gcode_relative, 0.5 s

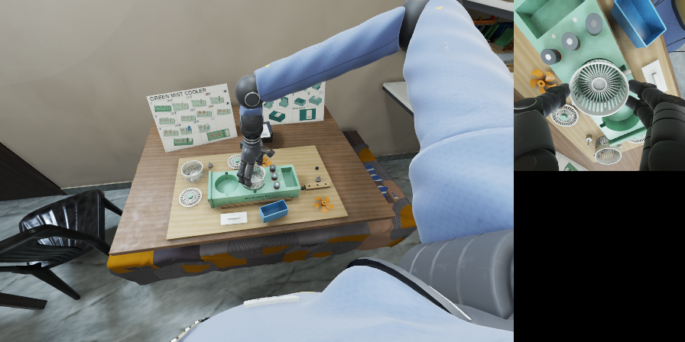R 643 -173 947, 0 0 -100, -71 70 0, 93, tips 0 -60 177, 15 56 178, -15 56 178. Base. Head -18 50. Camera 131 -30 1590, 61 -19 -77, -30 -95 0

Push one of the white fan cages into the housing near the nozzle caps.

G91 G1 X-0.7 Y-0.5 Z-22.8 A0.0 B0.0 C0.0 S78.2
